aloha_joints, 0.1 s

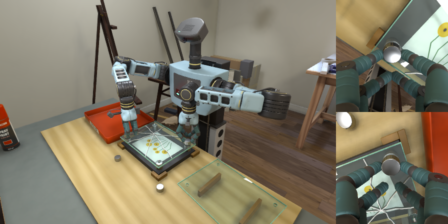R joints 109 16 -102 86 -71 85 -3, 475 -16 84, 0 0 -100, -34 -94 0, 23, tips 19 -21 131, 19 19 131, -19 12 129, -19 -14 130. L joints 122 67 -107 141 -73 89 21, 310 201 85, 0 0 -100, 64 -77 0, 22, tips 19 19 131, 19 -19 131, -19 -6 126, -19 6 126. Torso joints 723. Base. Camera 871 708 613, -58 -67 -47, -74 67 -2
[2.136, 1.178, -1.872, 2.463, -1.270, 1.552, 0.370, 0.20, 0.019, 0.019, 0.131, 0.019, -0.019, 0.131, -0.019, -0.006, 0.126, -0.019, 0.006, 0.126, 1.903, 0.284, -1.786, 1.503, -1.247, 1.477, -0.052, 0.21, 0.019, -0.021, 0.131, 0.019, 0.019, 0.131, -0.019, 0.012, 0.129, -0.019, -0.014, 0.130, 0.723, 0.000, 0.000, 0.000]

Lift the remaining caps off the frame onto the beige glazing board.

[2.175, 1.131, -1.918, 2.436, -1.265, 1.523, 0.879, 0.06, 0.019, 0.006, 0.127, 0.019, 0.000, 0.124, -0.019, -0.001, 0.125, -0.019, 0.001, 0.125, 1.874, 0.324, -1.748, 1.532, -1.283, 1.506, -0.572, 0.06, 0.019, -0.004, 0.125, 0.019, -0.006, 0.120, -0.019, -0.008, 0.119, -0.019, 0.006, 0.120, 0.724, 0.000, 0.000, 0.000]
